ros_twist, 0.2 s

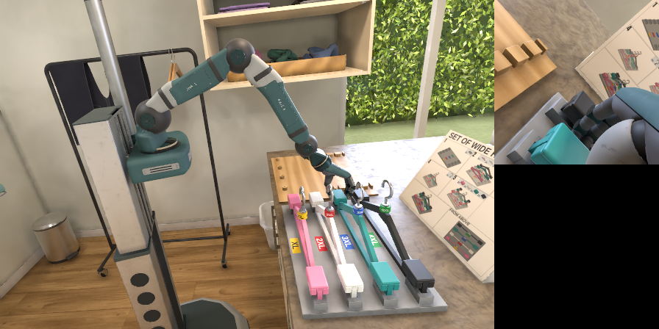R 649 -164 75, -1 -7 -100, 98 -20 1, 37, tips 15 21 124, 21 72 126, 4 73 125. Base. Camera 169 -946 603, 18 90 -39, 97 -24 -10

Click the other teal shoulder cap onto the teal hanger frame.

twist: {linear: {x: 0.000, y: 0.000, z: 0.002}, angular: {x: 0.00, y: 0.00, z: 0.00}}
gripper: {position: 0.022}
thumb: {thumb_x: -0.002, thumb_y: -0.026, thumb_z: 0.008}
index: {index_x: 0.002, index_y: 0.017, index_z: 0.006}
middle: {middle_x: 0.000, middle_y: 0.005, middle_z: 0.002}
cmd_vel: {linear: {x: 0.000, y: 0.000}, angular: {z: 0.00}}
